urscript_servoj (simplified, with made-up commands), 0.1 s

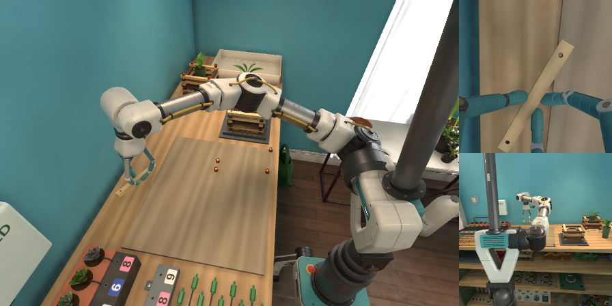R joints 124 14 -97 63 102 -93 -102, 795 -72 75, 10 -1 -99, -86 49 -9, 15, tips 0 -17 200, 10 8 199, -10 8 199. Torso joints 168. Base. Camera 461 407 721, 5 -70 -71, -99 -10 3
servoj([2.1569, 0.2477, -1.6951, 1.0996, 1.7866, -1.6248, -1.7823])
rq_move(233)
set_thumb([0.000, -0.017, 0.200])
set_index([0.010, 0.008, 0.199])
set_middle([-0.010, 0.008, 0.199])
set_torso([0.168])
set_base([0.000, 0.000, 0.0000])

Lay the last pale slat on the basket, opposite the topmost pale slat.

servoj([2.1137, 0.2386, -1.7160, 1.0827, 1.7828, -1.5980, -1.7947])
rq_move(254)
set_thumb([0.000, -0.010, 0.198])
set_index([0.007, 0.003, 0.197])
set_middle([-0.006, 0.004, 0.197])
set_torso([0.182])
set_base([0.000, 0.000, 0.0002])
